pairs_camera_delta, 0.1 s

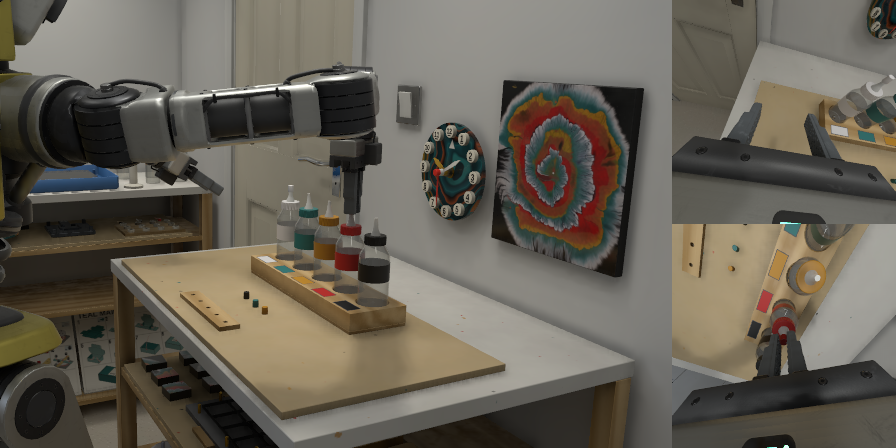R 28 -31 1327, -4 98 21, 39 -18 91, 10. L -267 -80 1626, 70 50 52, 50 19 -85, 61. Base. Camera 448, 3 -98 -21

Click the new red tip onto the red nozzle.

R: position x=+0 y=+1 z=+0 grip=+12 | L: position x=+0 y=+1 z=+0 | base forward=+0 left=+0 turn_left=+0.0
